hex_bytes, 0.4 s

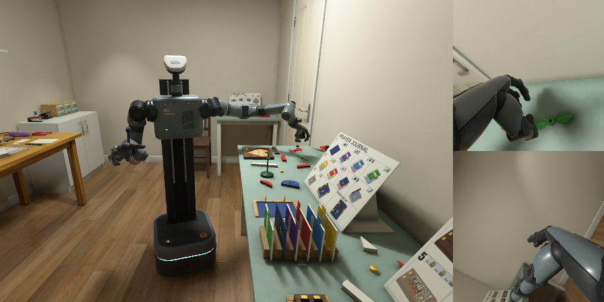R -393 308 955, 77 -17 -62, -62 5 -78, 96, tips 17 -13 122, 29 106 123, 6 107 125, -18 107 121. L 492 432 1540, 8 99 -13, -83 0 -56, 16, tips 17 -24 107, 26 -69 109, 6 -44 75, -13 -40 67. Base. Camera 538, 0 31 95, 100 -1 0

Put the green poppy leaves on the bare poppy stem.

8008008008008008000008008008008008008008008008008008008007A77FEA48800800800D53800800800800800800800800800800800800800800800
